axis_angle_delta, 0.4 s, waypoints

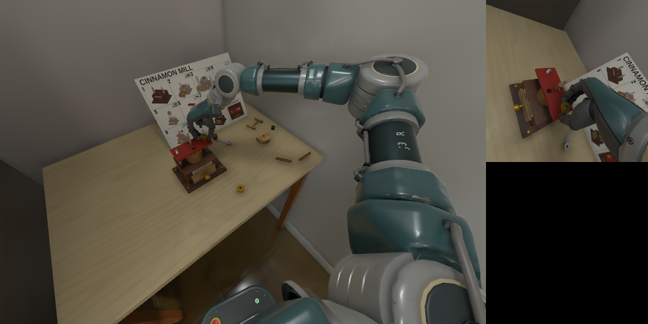R 594 -91 143, 0 0 -100, 56 83 0, 19, tips 15 30 124, 24 64 126, 6 64 125, -10 40 64, -21 39 58. Base. Camera 125 -34 554, 58 -25 -77, -40 -92 0

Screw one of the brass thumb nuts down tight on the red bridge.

position: 0.0 -0.1 0.0; rotation: 0.00 0.00 -1.00 20.6; gripper: 0.3; thumb: 0.4 3.1 -1.2; index: -0.3 -1.7 -0.6; middle: 0.0 -1.5 -0.6; ring: 0.0 0.0 -0.4; little: 0.1 0.1 -0.4
base: 0.0 0.0 0.0
